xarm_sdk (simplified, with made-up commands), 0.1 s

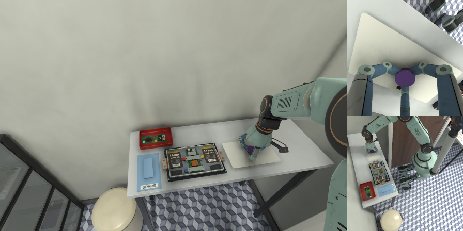R 487 -81 804, -1 0 -100, -24 97 1, 21, tips 0 -19 131, 16 9 131, -16 9 131. Base. Camera 69 217 1390, 73 6 -68, 8 -100 0
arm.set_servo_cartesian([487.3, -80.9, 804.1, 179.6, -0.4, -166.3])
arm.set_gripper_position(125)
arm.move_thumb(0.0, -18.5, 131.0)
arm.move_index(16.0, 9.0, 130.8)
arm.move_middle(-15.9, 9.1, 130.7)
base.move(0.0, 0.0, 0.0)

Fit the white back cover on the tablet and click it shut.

arm.set_servo_cartesian([487.2, -80.4, 808.6, 179.6, -0.3, -166.3])
arm.set_gripper_position(35)
arm.move_thumb(0.0, -12.1, 127.4)
arm.move_index(6.2, 3.6, 124.2)
arm.move_middle(-6.0, 3.8, 124.2)
base.move(-0.1, 0.0, 0.0)
